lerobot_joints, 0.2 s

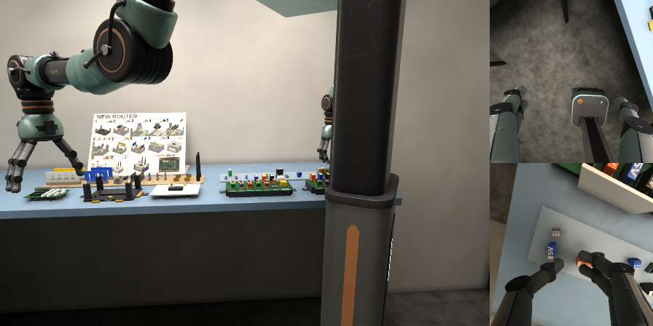R joints -48 62 67 91 -35 -95, 111 -657 72, 1 0 -100, 53 85 0, 21, tips 0 -20 145, 12 18 147, -12 19 147. L joints 24 0 69 0 -93 90, 545 237 156, 0 0 -100, 0 -100 0, 126, tips 0 75 145, 12 -74 147, -12 -74 147. Torso joints 937. Base. Camera -186 606 334, 48 -85 -21, -87 -49 -1
{"right_j1.pos": -48.4, "right_j2.pos": 61.8, "right_j3.pos": 66.6, "right_j4.pos": 91.2, "right_j5.pos": -35.2, "right_j6.pos": -95.3, "right_grip.pos": 17, "right_thumb_x.pos": 0.0, "right_thumb_y.pos": -19.7, "right_thumb_z.pos": 145.5, "right_index_x.pos": 11.5, "right_index_y.pos": 18.5, "right_index_z.pos": 146.7, "right_middle_x.pos": -11.5, "right_middle_y.pos": 18.7, "right_middle_z.pos": 146.6, "left_j1.pos": 23.8, "left_j2.pos": 0.1, "left_j3.pos": 68.9, "left_j4.pos": 0.0, "left_j5.pos": -92.8, "left_j6.pos": 90.0, "left_grip.pos": 100, "left_thumb_x.pos": 0.0, "left_thumb_y.pos": 75.1, "left_thumb_z.pos": 145.4, "left_index_x.pos": 11.5, "left_index_y.pos": -74.1, "left_index_z.pos": 146.5, "left_middle_x.pos": -11.5, "left_middle_y.pos": -74.1, "left_middle_z.pos": 146.5, "t1.pos": 937.0, "forward.pos": 0.0, "left.pos": 0.0, "turn_left.pos": 0.0}

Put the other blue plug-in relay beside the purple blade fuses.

{"right_j1.pos": -40.5, "right_j2.pos": 57.1, "right_j3.pos": 54.3, "right_j4.pos": 94.4, "right_j5.pos": -39.2, "right_j6.pos": -104.0, "right_grip.pos": 17, "right_thumb_x.pos": 0.0, "right_thumb_y.pos": -19.7, "right_thumb_z.pos": 145.7, "right_index_x.pos": 11.5, "right_index_y.pos": 17.7, "right_index_z.pos": 146.2, "right_middle_x.pos": -11.5, "right_middle_y.pos": 17.9, "right_middle_z.pos": 146.2, "left_j1.pos": 24.0, "left_j2.pos": 0.1, "left_j3.pos": 68.7, "left_j4.pos": 0.0, "left_j5.pos": -92.7, "left_j6.pos": 90.0, "left_grip.pos": 100, "left_thumb_x.pos": 0.0, "left_thumb_y.pos": 75.2, "left_thumb_z.pos": 145.4, "left_index_x.pos": 11.5, "left_index_y.pos": -74.1, "left_index_z.pos": 146.5, "left_middle_x.pos": -11.5, "left_middle_y.pos": -74.1, "left_middle_z.pos": 146.5, "t1.pos": 937.0, "forward.pos": 0.0, "left.pos": 0.1, "turn_left.pos": 0.0}
